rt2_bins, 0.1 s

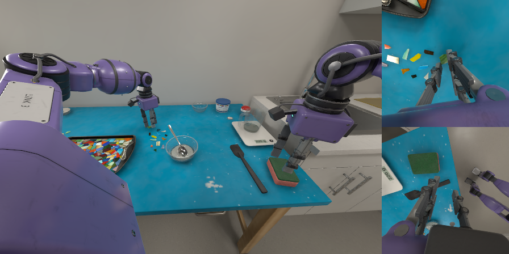R 560 19 156, 0 0 -100, -96 -29 0, 40. L 499 643 39, 0 0 -100, 14 99 0, 19. Camera 192 59 439, 61 55 -57, 67 -74 0

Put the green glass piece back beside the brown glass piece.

0 128 128 128 128 128 128 175 128 128 127 128 128 128 225
